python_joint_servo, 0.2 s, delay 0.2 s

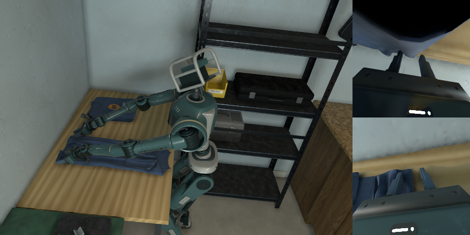R joints 72 1 -115 21 51 -15 -117, 776 -123 819, 83 8 -55, 10 -100 0, 44. L joints 69 3 -99 25 35 -18 -117, 774 123 819, 84 -8 -54, 10 100 0, 42. Torso joints 390. Base. Camera 136 1362 2025, -1 -83 -55, -99 -5 9
right.servo_j([1.253, 0.017, -2.007, 0.372, 0.889, -0.264, -2.033])
right.gripper.move(0.044)
left.servo_j([1.201, 0.061, -1.722, 0.431, 0.616, -0.313, -2.050])
left.gripper.move(0.042)
torso.move(0.390)
base.move(0.000, 0.000, 0.000)

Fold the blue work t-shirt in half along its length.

right.servo_j([1.245, 0.001, -2.005, 0.350, 0.900, -0.261, -2.047])
right.gripper.move(0.033)
left.servo_j([1.193, 0.041, -1.723, 0.402, 0.618, -0.303, -2.053])
left.gripper.move(0.032)
